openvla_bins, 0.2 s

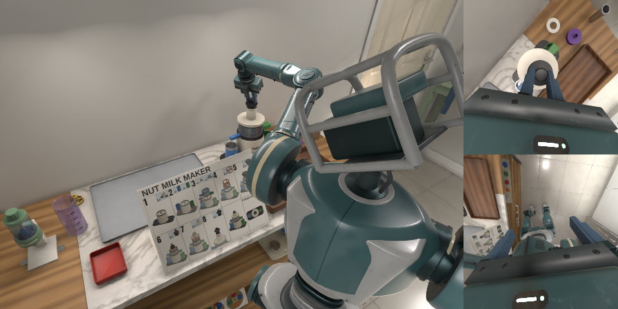R 548 -84 620, 0 79 62, 75 41 -52, 110. L 87 -242 1219, 19 53 83, 87 30 -40, 22. Base. Camera 1734, 0 -79 -62

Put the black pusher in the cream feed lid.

128 128 128 128 128 128 255 128 131 130 128 128 128 38 128 128 128
